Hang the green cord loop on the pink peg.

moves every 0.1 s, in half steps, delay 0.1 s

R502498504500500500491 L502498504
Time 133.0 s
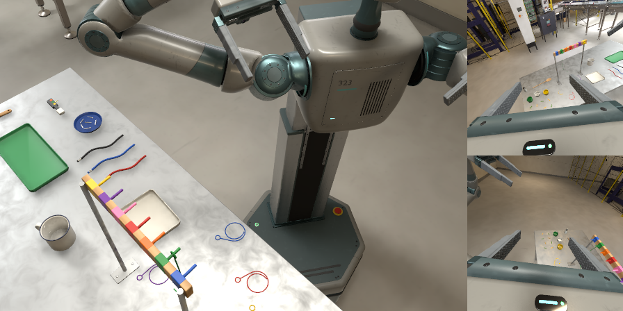C552 R524641421546546424415499448128e421654472 L603630373425547453452510587128e703667400

R499500498502502499500
R494502492504506498489
R484510474508512499500
R473516457512518497490
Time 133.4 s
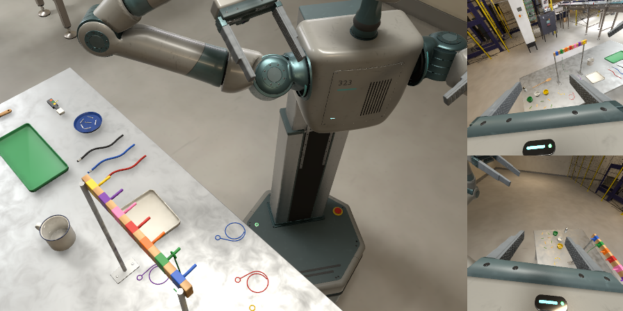C552 R523642419544548424413501451109e421654471 L603630373425547453452510587128e703667400

R461522441517526495500
R453528427521532493491
R448530420524536494500
R445532419524536494490
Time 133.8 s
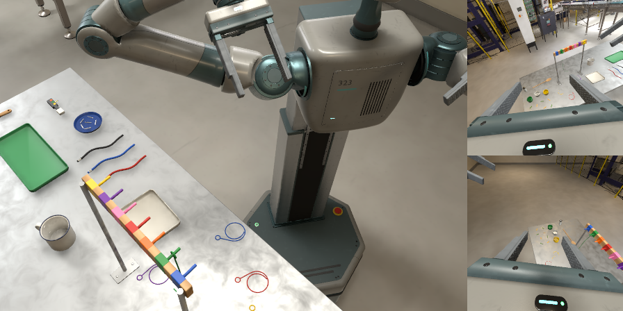C552 R515647406533556424406510467090e421653468 L603630373425547453452510587128e703667400

R445532419524538494500
R445532419524538494491 L504498505
R445530419524538494500
R445530419524538494491
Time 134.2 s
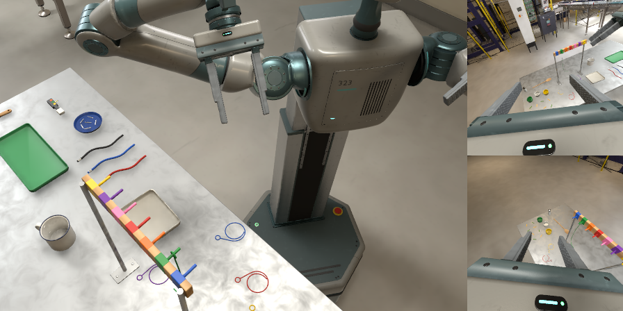C552 R505653391519567428402517491071e423649465 L603630373425547453452510587128e703667400

R445530419524538494500
R445530419524538494490e517456475
R446530421522538495500
R446530421522536495491
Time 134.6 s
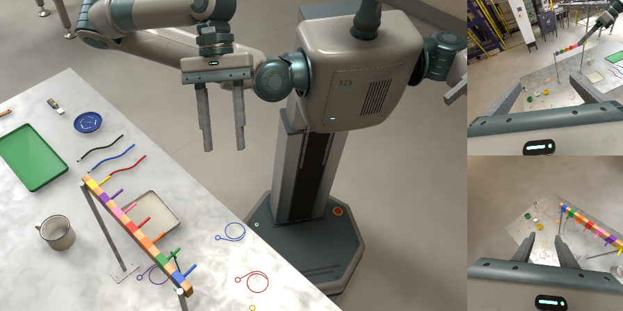C552 R495659377506577436403521516052e426641461 L604630373426547453451510587128e703667400

R447532423524536494500
R449532422524538494500
R449534424524538494500
R452538425522538495500
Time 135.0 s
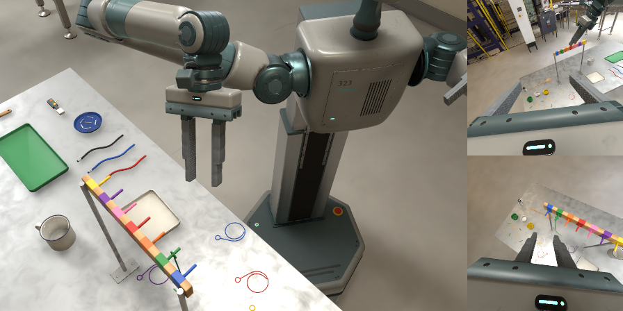C552 R485665362496586449411520540043e431631455 L603630373426547453452510587128e703667400

R453544427521536493500
R454550430521536493500
R462554442521534493500
R472552456518528496500
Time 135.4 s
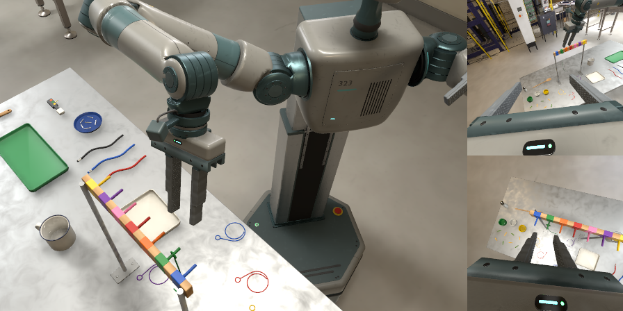C552 R477674350490593464423516561043e437624445 L604630373426547453451510587128e703667400

R484542472512522497500
R492530486508514499500
R498516496504508498500
hold
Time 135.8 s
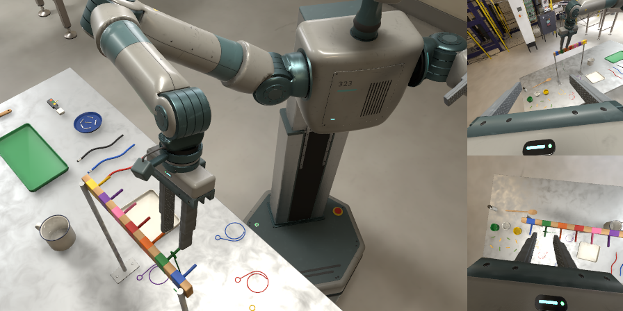C552 R474681345488595471430512570043e440622440 L604630373425547453452510587128e703667400

hold
hold
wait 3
R502494505
hold
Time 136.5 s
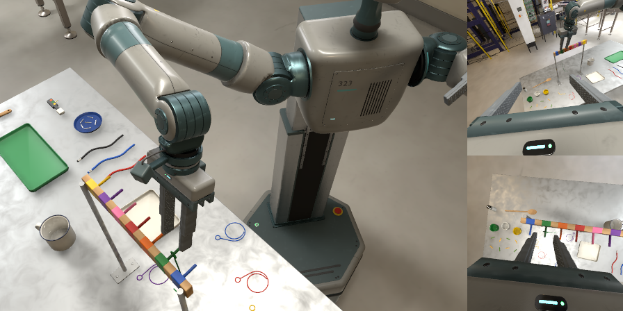C552 R474681345488595472430512570043e440622439 L604630373425547453452510587128e703667400

hold
hold
R500510500
R498524495
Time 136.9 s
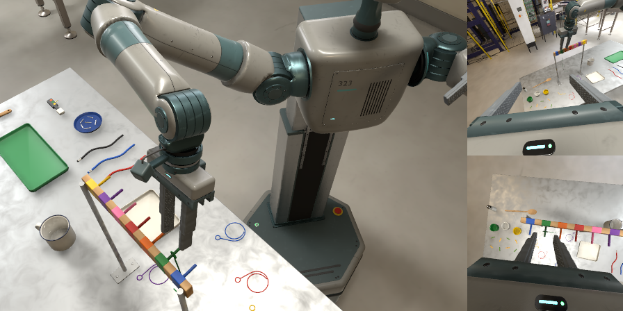C552 R474681345488595472430512570043e440622439 L604630373425547453452510587128e703667400

R494536492
R493538490
R495538489
R497534493
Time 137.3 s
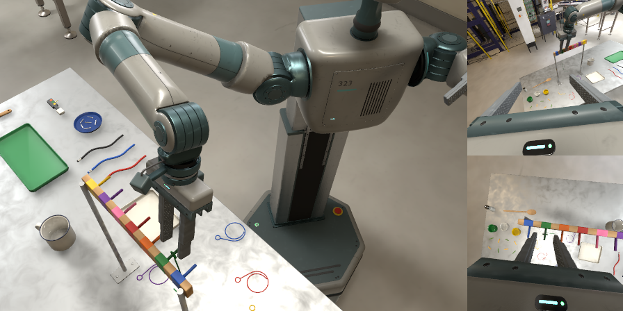C552 R473688343488595472430512570043e439625437 L603630373425547453452510587128e703667400

R498524496e494514485
R499516498
R502508499
R503504501
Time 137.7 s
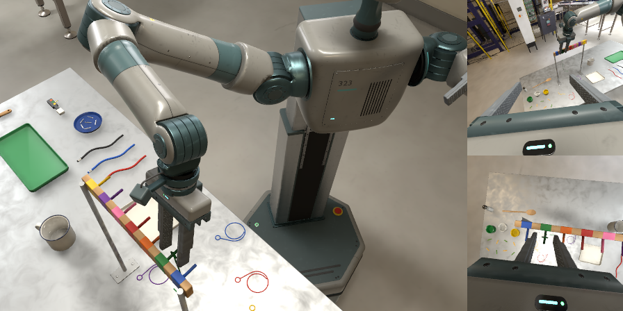C552 R473692342488595472430512570043e438627436 L604630373425547453452510587128e703667400

hold
R502498504
R502498504500500500497
R502498504500500500497
R502498504500500500497
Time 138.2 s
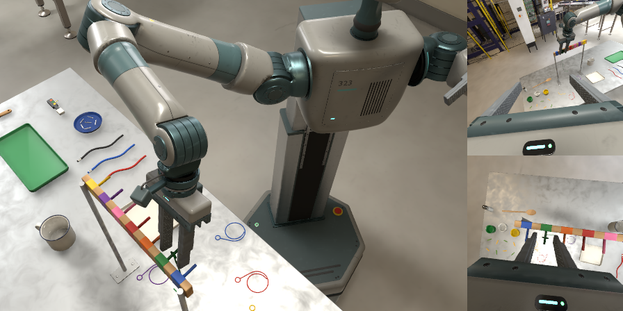C552 R473692342488595472430512570040e438627435 L604630373425547453452510587128e703667400

hold
R502496504500500500497
hold
R502496504498500501497
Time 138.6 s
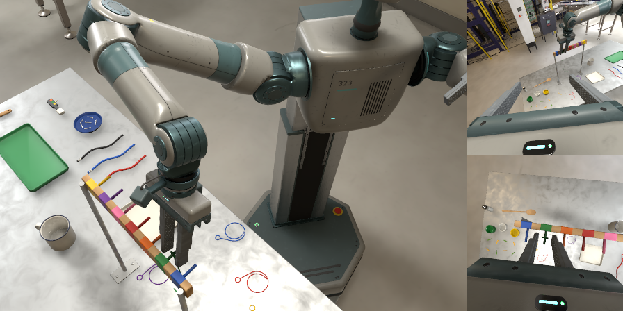C552 R473693342488595472430512570034e438627435 L604630373425547453452510587128e703667400

hold
R502498504500500500497
hold
R501498502500500500497
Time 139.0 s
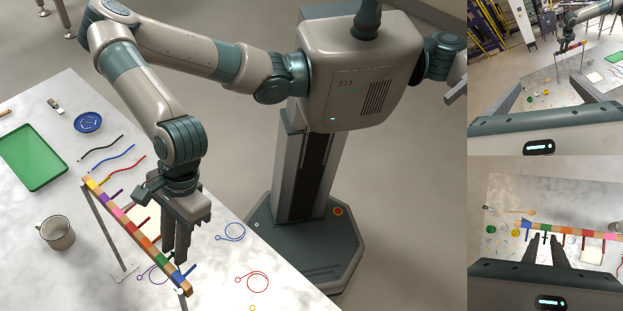C552 R473692342488595472430513570028e438627435 L604630373425547453452510587128e703667400

hold
R503498503500500500497
hold
R502496504500500500497
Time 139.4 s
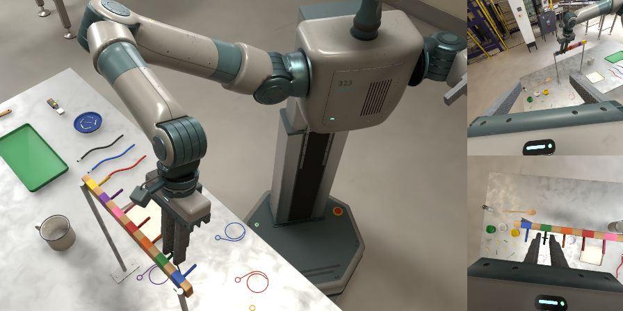C552 R473692342488595472430513570022e438627435 L604630373425547453452510587128e703667400

R502496504
R502496504500500500497
hold
R502498504500500500497
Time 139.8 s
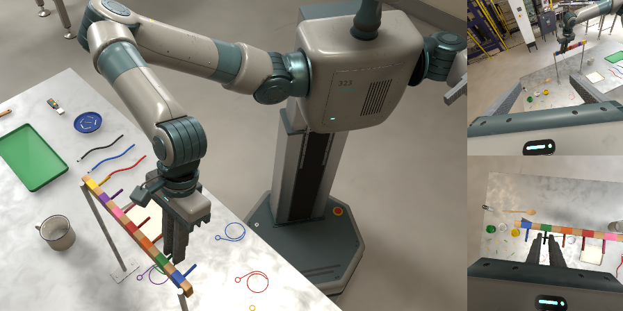C552 R473692342489595472430512570017e438627435 L604630373425547453452510587128e703667400

hold
R502498504498500501497
R502498504498500501497
R502498504500500500497
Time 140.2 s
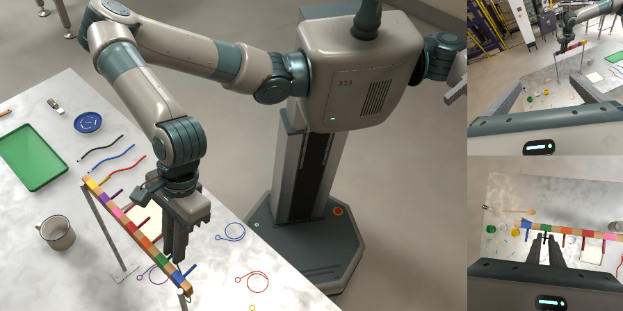C552 R473692342488595471430513570017e438627435 L604630373425547453452510587128e703667400

R502498504500500500497
R503498503500500500497
R503498503500500500497
R502498504500500500497
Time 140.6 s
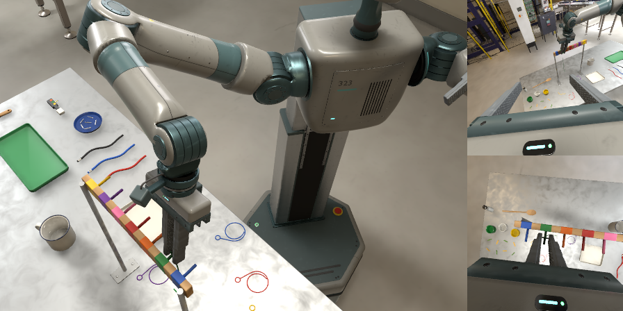C552 R473692342488595471430513570017e438627435 L604630373425547453452510587128e703667400

R502498504500500500497
R502498504500500500497
R502498504500500500497
R502498504500500500497
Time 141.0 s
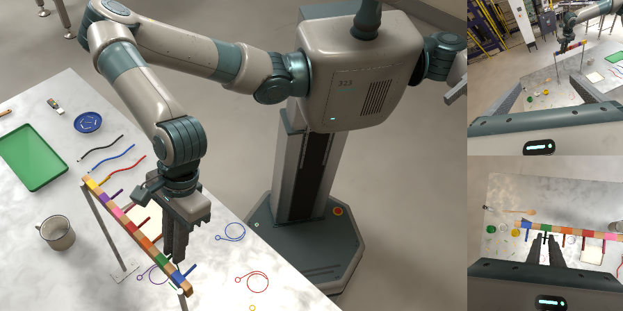C552 R473692342489595471430513570017e438627435 L604630373425547453452510587128e703667400

R504494505500500500497
R505492507
R508490509
R513492514500500500497
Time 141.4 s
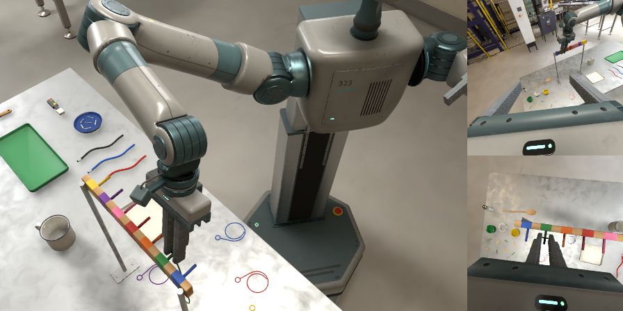C552 R473692342489595472430513570017e438627436 L604630373425547453452510587128e703667400

R520492520500500500497
R523492523500500500497
R522492525500500500497
R518494527500500500497
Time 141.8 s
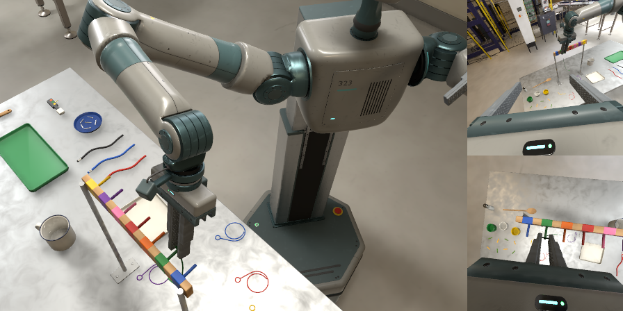C552 R476691345489595472430513570017e438625437 L604630373425547453452510587128e703667400

R502494539500500500497
R483496556
R459496570
R439496579
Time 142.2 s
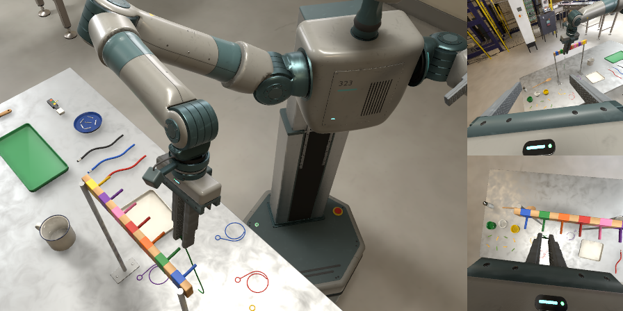C552 R475690352489595471430513570017e433630444 L604630373425547453452510587128e703667400

R429498581 L500498504
R427498578e465554574
R431500572e481530580
R434498564
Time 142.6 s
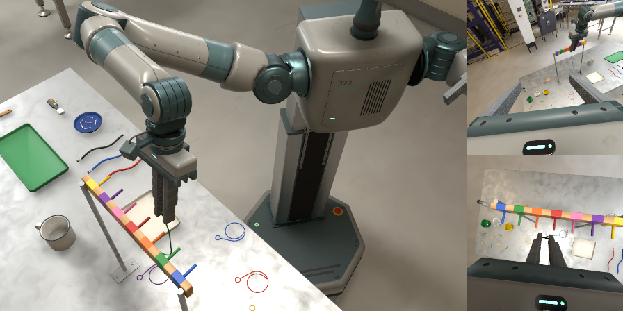C552 R463690365490595470430514570017e426642459 L603630374425547453452510587128e703667400

R445498548
R457500526
R472500510
R486500502
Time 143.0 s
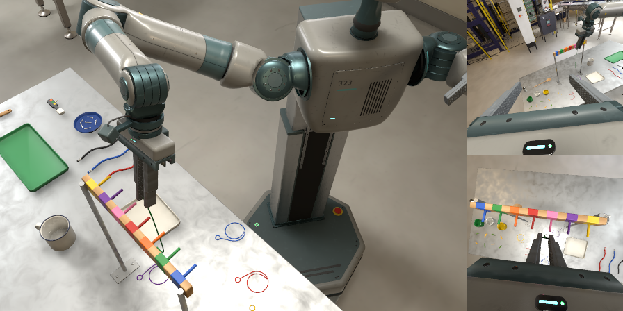C552 R453690372489595471430513570017e424644466 L604630374425547453452510587128e703667400

hold
hold
hold
hold
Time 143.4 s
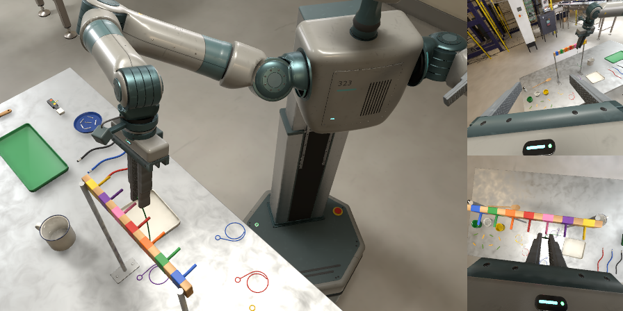C552 R452691372488595472430512570017e425644467 L603630373425547453452510587128e703667400

R502498504
hold
hold
hold
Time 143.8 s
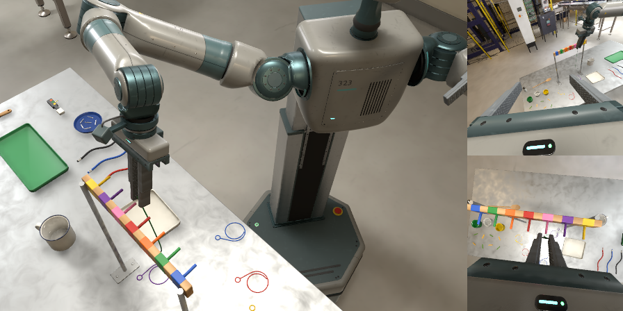C552 R452691372489595472430513570017e424644467 L603630373425547453452510587128e703667400

hold
hold
hold
hold
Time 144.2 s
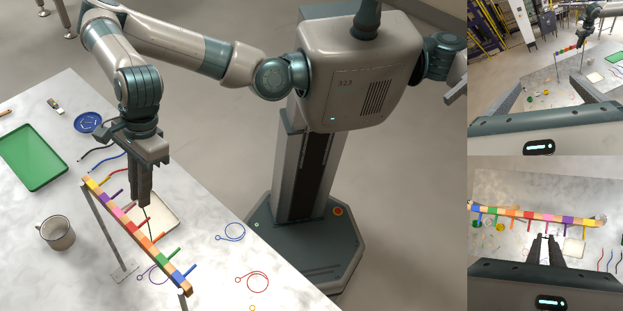C552 R452691372489595472430513570017e424644467 L603630373425547453452510587128e703667400

hold
hold
hold
hold
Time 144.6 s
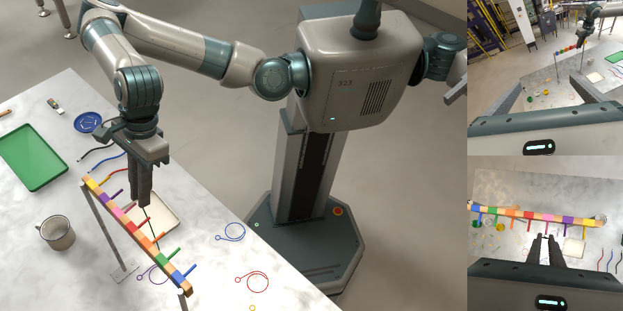C552 R452691372489595472430513570017e424644467 L603630373425547453452510587128e703667400

hold
hold
hold
hold
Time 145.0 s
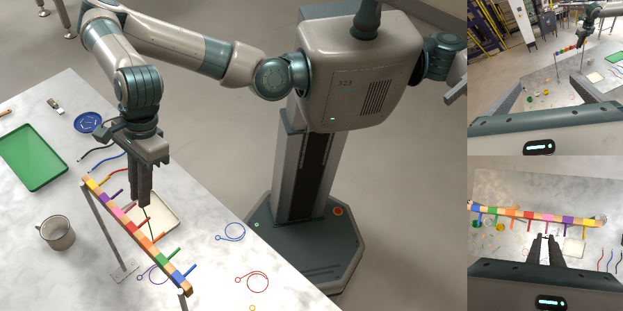C552 R452691372489595472430513570017e424644467 L603630373425547453452510587128e703667400

hold
hold
hold
hold
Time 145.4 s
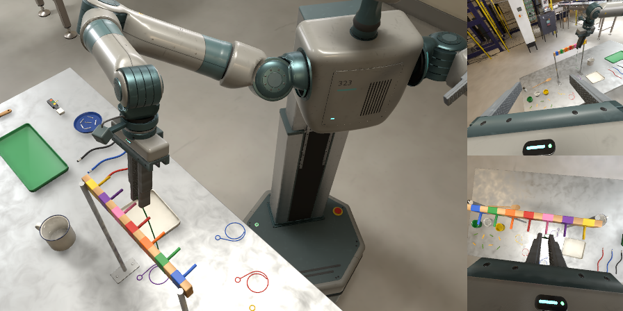C552 R452691372489595472430513570017e424644467 L603630373425547453452510587128e703667400

hold
hold
hold
hold
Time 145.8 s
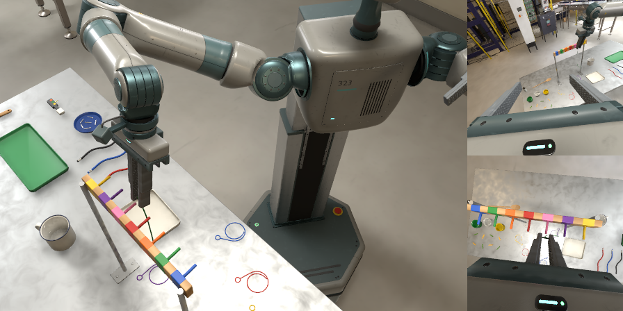C552 R452691372489595472430513570017e424644467 L603630373425547453452510587128e703667400

R502498504500500500497
R502498504500500500497
R502498504500500500497
R503496503500500500497
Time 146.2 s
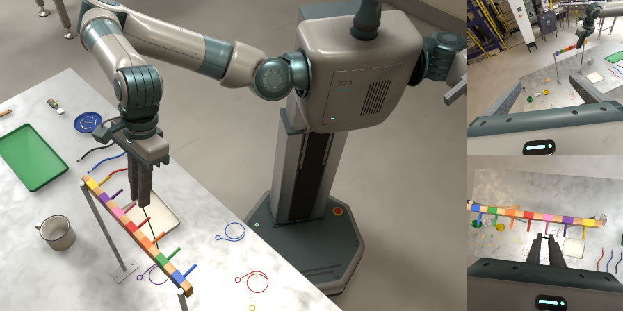C552 R452691372489595472430513570017e424644467 L603630373425547453452510587128e703667400

R503496503498500501497
R502498504498500501497
R502498504
hold
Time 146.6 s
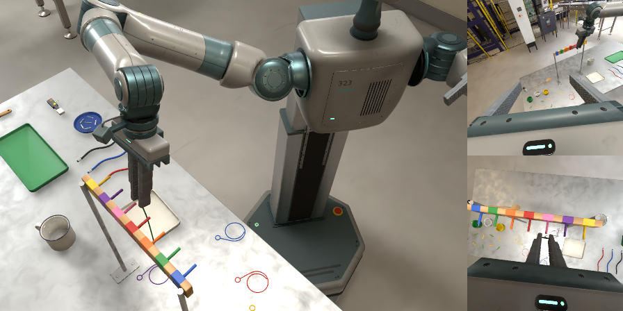C552 R452691372488595471430513570017e424644467 L603630373425547453452510587128e703667400

hold
hold
R502498504500500500497
R502498504500500500497
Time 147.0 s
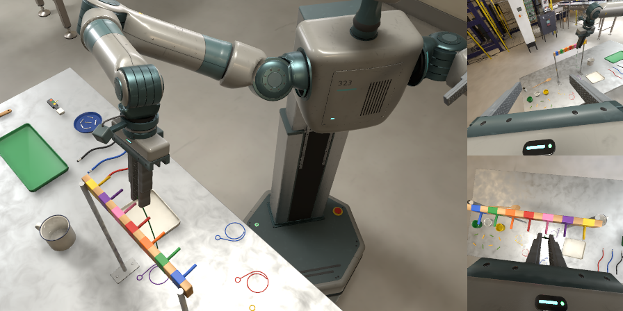C552 R452691372488595471430513570017e424644467 L603630373425547453452510587128e703667400

R502498504500500500497
R502496504500500500497
R502496504500500500497
hold
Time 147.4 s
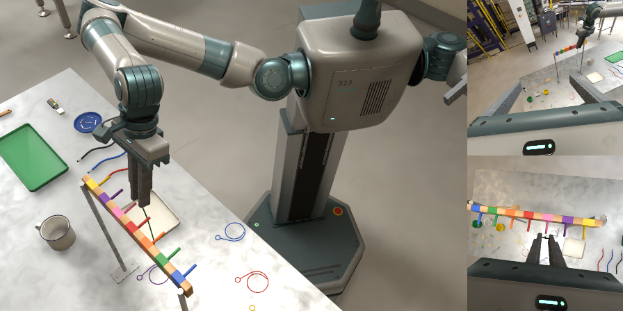C552 R452691372489595471430513570017e424644467 L603630373425547453452510587128e703667400

R503498503
R503498503500500500497
R503498503500500500497
R502498504500500500497
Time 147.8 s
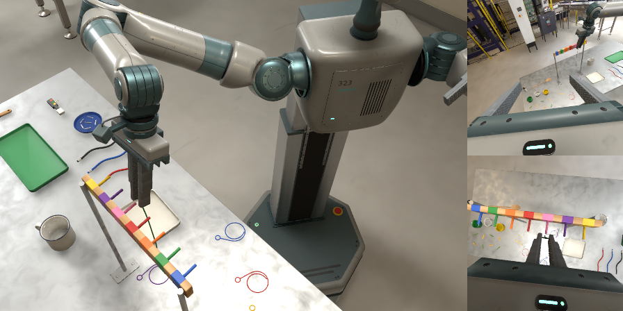C552 R452691372489595471430513570017e424644467 L603630373425547453452510587128e703667400

R502498504500500500497
R502498504500500500497
R502498504500500500497
R501498502500500500497
R497498499500500500497
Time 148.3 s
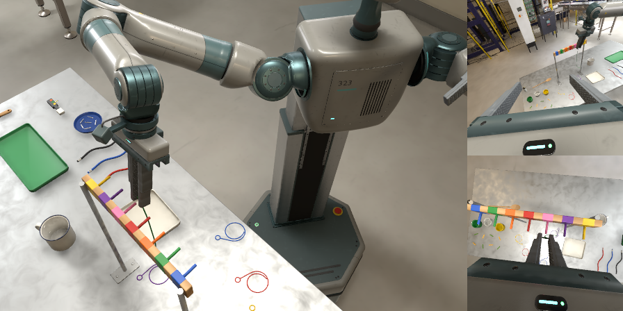C552 R452691372489595472430513570017e424644467 L603630373425547453452510587128e703667400

R493500494500500500497
R489500490
R488500488
R485500487
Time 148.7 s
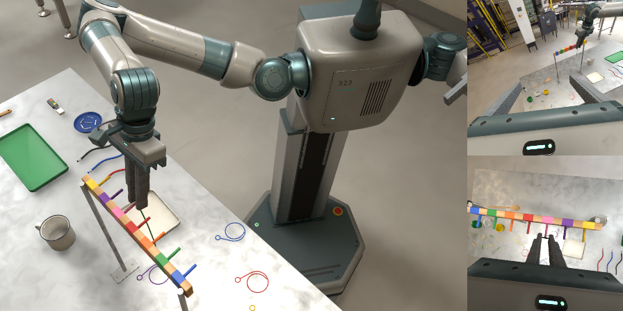C552 R450691370489595472430513570017e424645465 L603630373425547453452510587128e703667400

R486500489499500503500
R489500490
R492500491
R496502495
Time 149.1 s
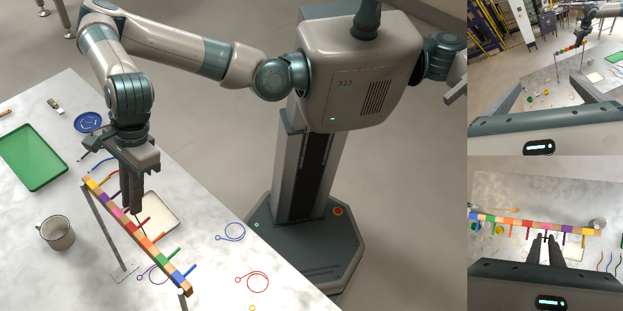C552 R448692368488595472430512570017e424645464 L603630373425547453452510587128e703667400

R497502499
R499502503500500500497
R502500504500500500497
R502498504500500500497
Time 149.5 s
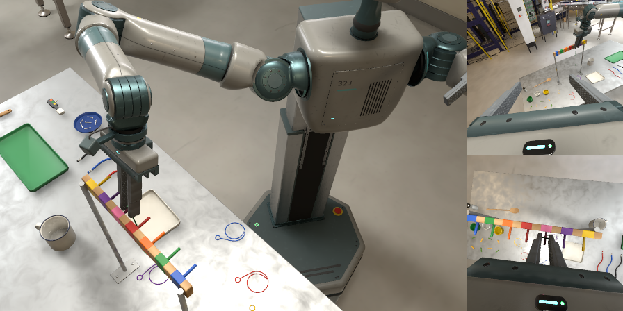C552 R447692367488595472430512570017e424646463 L603630373425547453452510587128e703667400

R502498504500500500497
hold
hold
hold
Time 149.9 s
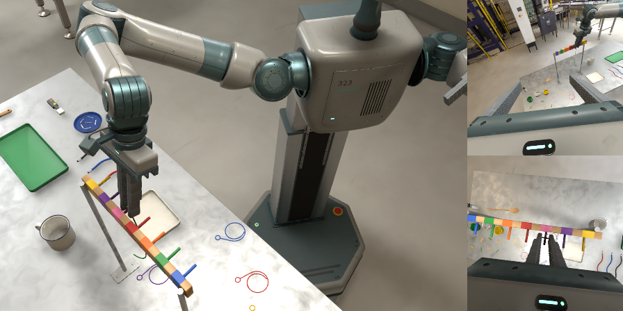C552 R447692367488595472430512570017e424646463 L604630373425547453452510587128e703667400

hold
hold
hold
hold
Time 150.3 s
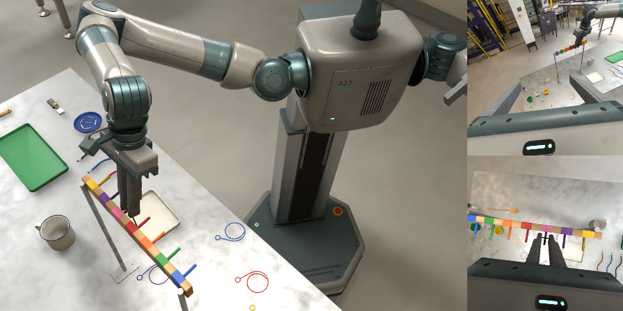C552 R447692367488595472430512570017e424646463 L604630373425547453452510587128e703667400

hold
hold
hold
hold
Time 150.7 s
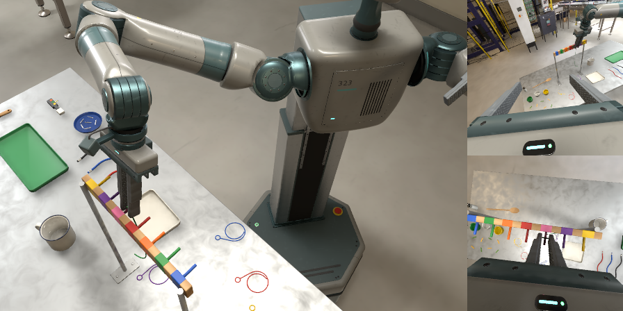C552 R447692367488595472430512570017e424646463 L603630373425547453452510587128e703667400

hold
hold
hold
hold
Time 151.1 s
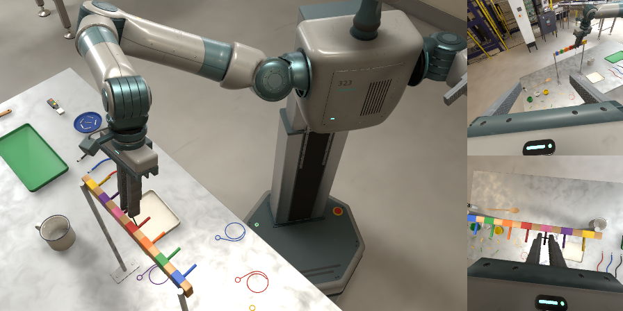C552 R447692367488595472430512570017e424646463 L603630373425547453452510587128e703667400

hold
hold
hold
hold
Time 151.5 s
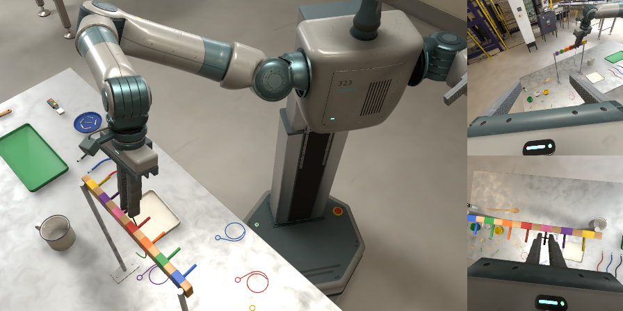C552 R447692367488595472430512570017e424646463 L603630373425547453452510587128e703667400

hold
hold
hold
R503498503500500500525
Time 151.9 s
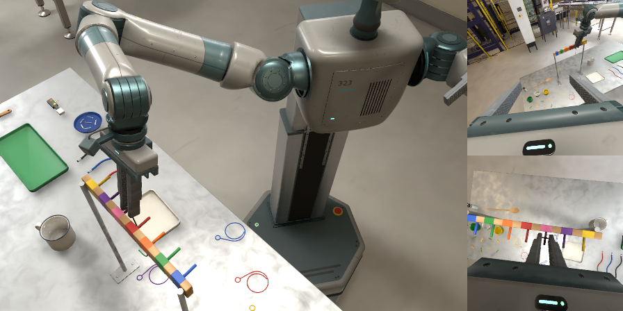C552 R447692367488595472430512570017e424646463 L603630373425547453452510587128e703667400

hold
hold
R502496504
hold
R502490505
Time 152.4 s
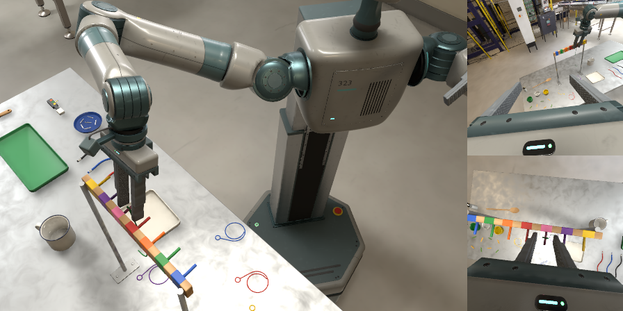C552 R447692367488595472430512570042e424646463 L603630373425547453452510587128e703667400

R503480507
R506460515
R511440521
R516420532
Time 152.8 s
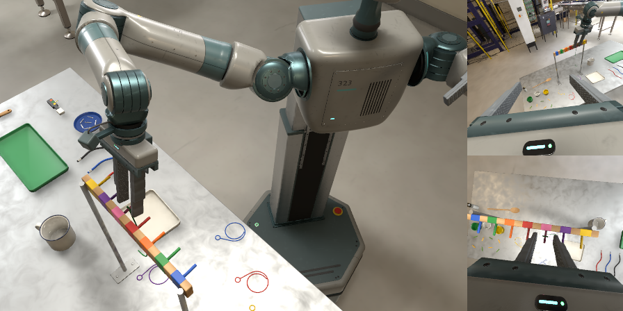C552 R448688368488595472430512570042e424644464 L603630373425547453452510587128e703667400

R524408540
R529410546
R533420547
R528438540
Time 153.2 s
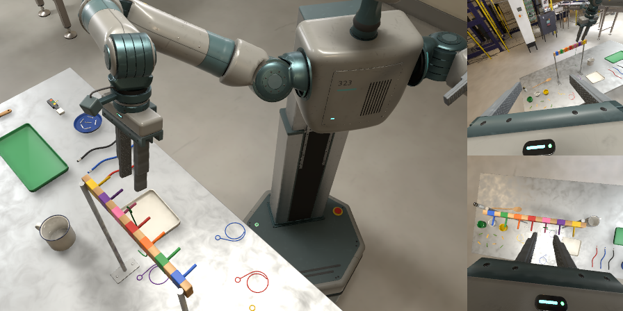C552 R452672376488595472430512570042e429635469 L604630373425547453452510587128e703667400

R522458530
R512476519
hold
hold
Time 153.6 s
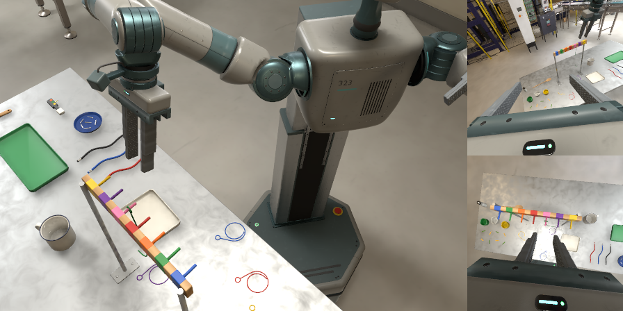C552 R455666379488595472430512570042e431632471 L604630373425547453452510587128e703667400

hold
hold
hold
hold
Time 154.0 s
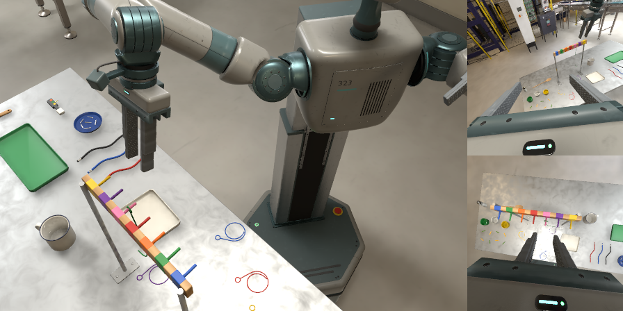C552 R455666379488595472430512570042e431632472 L603630373425547453452510587128e703667400

hold
hold
hold
hold
